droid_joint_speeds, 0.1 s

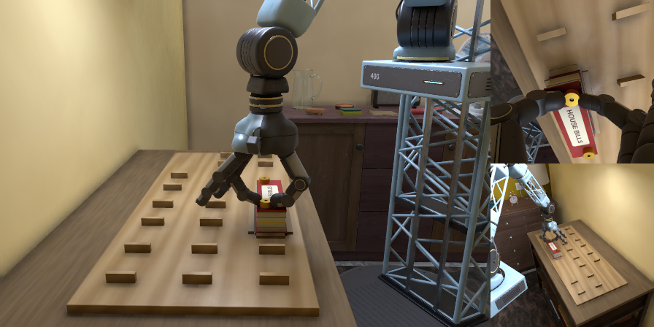R joints -34 48 -17 104 24 33 45, 673 232 70, -1 0 -100, 73 -69 -1, 16, tips 0 -21 157, 30 117 163, 0 18 159, -30 109 170. Torso joints 573. Base. Camera 1014 879 367, -40 -87 -28, -91 42 0

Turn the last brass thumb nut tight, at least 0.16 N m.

[-0.20, 0.07, -0.30, -0.01, 0.43, 0.12, 1.12, 0.99, 0.000, -0.037, 0.018, 0.000, 0.040, -0.024, 0.000, 0.064, 0.028, 0.000, 0.000, 0.000, -0.001, 0.000, 0.000, 0.00]
